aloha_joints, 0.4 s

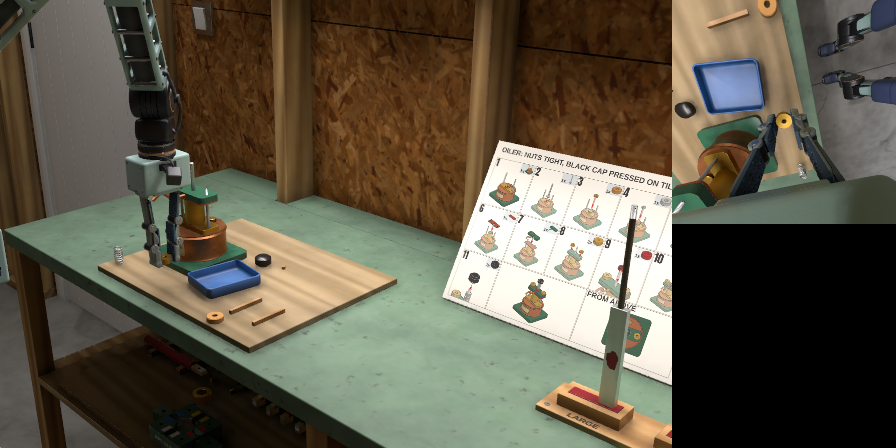R joints 23 42 32 121 -44 30 -48, 434 32 80, -1 1 -100, -100 0 1, 25. Torso joints 428. Base. Camera -305 -1130 650, 66 66 -36, 70 -71 0
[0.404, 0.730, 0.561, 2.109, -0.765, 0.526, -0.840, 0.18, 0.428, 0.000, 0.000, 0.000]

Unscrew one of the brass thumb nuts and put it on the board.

[0.310, 0.819, 0.443, 2.096, -0.859, 0.419, -0.753, 0.00, 0.428, 0.000, 0.000, 0.000]
